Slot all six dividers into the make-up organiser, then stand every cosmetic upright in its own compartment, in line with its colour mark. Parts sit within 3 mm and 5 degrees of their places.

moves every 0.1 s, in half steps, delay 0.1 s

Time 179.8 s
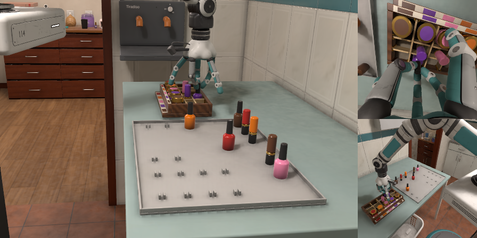C519 R520578555501600501553499585010t500487646i589471645m508511646r493510647l405469643e457447511

hold
Rt500507496m495494496r504493496
Rt500502499m498498499r501498499
Rt500499500m500501500r500501500
Rr500501500
Rm501501500r499501500
Rt500499500m501501500r499501500
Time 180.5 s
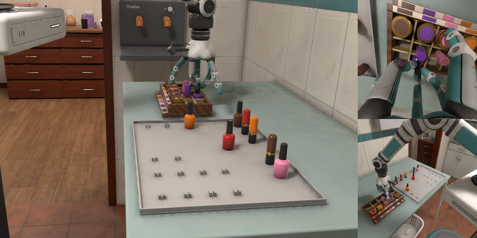C519 R520578555501600501553499585013t500485646i589471645m509512647r492511647l405469643e457447511

Rt500497500i502499499m502503500r498503500l499500499
Rt500494500i509497496m503504500r496505500l493498496
Ri515495491m502503500l490497493
Rt500498500r498503500l487496490
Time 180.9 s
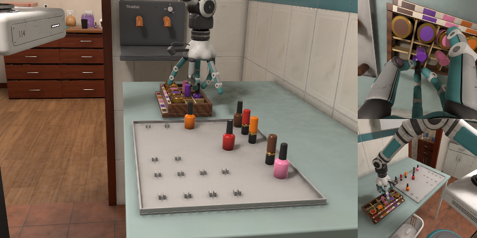C519 R520578555501600501553499585021t500481646i594470642m511515647r490514647l401468641e457447511

R497494497i512496491l489496491
R497486497i508497494l492497493
R499472496i506498495l495498496
R500452492i505498496
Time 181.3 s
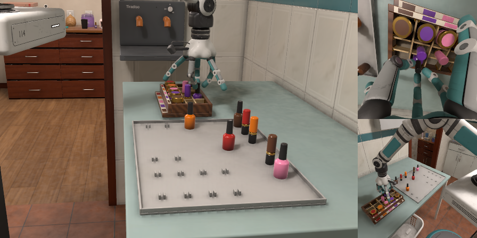C519 R520576554501600501553499585024t500480646i608465633m512516647r488516647l389464631e456446510

R503436481
R514446447i503499498
R527466415
R533482399
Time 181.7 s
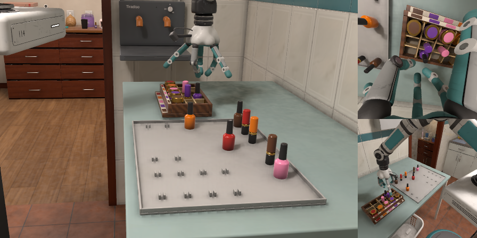C519 R523566547501600501553499585024t500480646i613463629m512516647r488516647l388463629e454439506

R534488397498500500500
R532494395
R530496396
R531496398
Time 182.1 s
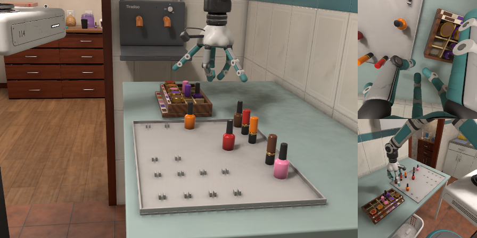C519 R530564524500600501553499585024t500480646i613463629m512516647r488516647l388463629e457436495

R533496397
R534498397
R532498395
R530498396
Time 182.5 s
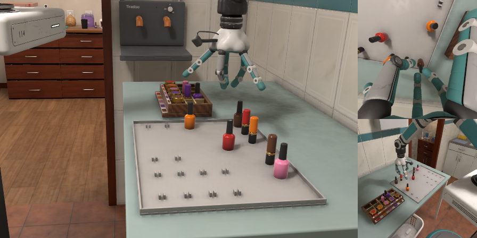C519 R538564502500600501553499585024t500480646i613463629m512516647r488516647l388463629e460436485

R533498397
R533498397
R533498397
R533498397
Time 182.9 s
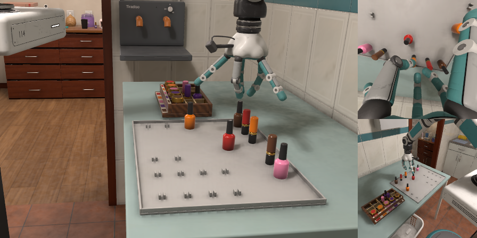C519 R546564480500600501553499585024t500480646i613463629m512516647r488516647l388463629e464438474

R533498397
R533500397
R531502398
R531506398
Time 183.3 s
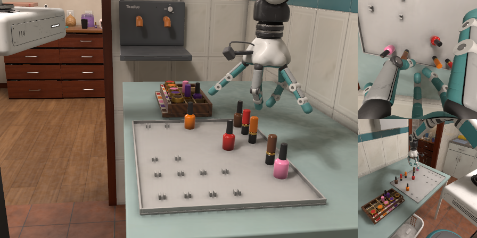C519 R553564457500600501553499585024t500480646i613463629m512516647r488516647l388463629e468443464

R532512402
R525520416
R519526434
R511526460
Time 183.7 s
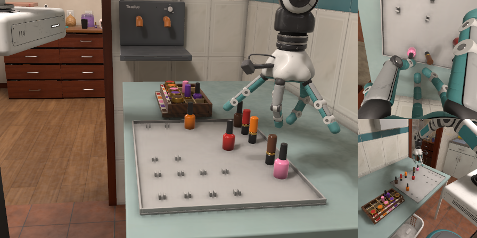C519 R560568438500600501553499585024t500480646i613463629m512516647r488516647l388463629e472453454

R504520484
R499510496
hold
hold
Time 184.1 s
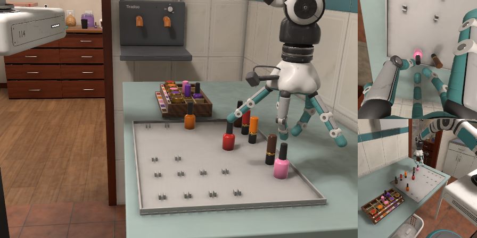C519 R561572434500600500553499585024t500480646i613463629m512516647r488516647l388463629e474458451

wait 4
R498498500
hold
hold
hold
R496506499
R496518501500498500500
